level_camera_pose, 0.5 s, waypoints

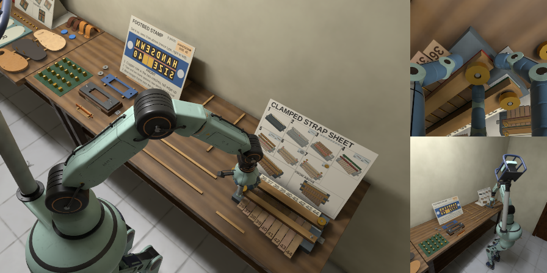R 146 1069 585, 1 100 0, 39 0 92, 43, tips 0 -30 147, 26 14 147, -26 14 147. Base. Camera 1954, 0 79 61, 100 0 0
R537767396501600500539500592043t500500500i500500500m500500500 B500500500

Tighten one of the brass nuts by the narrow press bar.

R536767396501600500432501574044t500499499m500502500
